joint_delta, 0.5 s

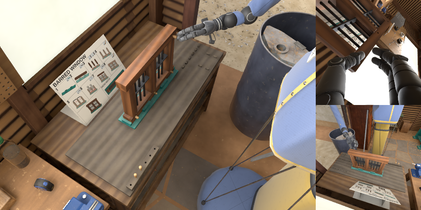R joints 41 82 -94 116 31 15 22, 642 -364 354, 72 68 -12, -36 52 77, 19, tips 0 -21 177, 15 20 178, -15 20 178. Torso joints 934. Base. Camera 345 605 1239, 22 -51 -83, -91 -41 0

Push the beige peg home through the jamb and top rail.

R503497504494495500505501t500500500i500499500m500501500 B500500500
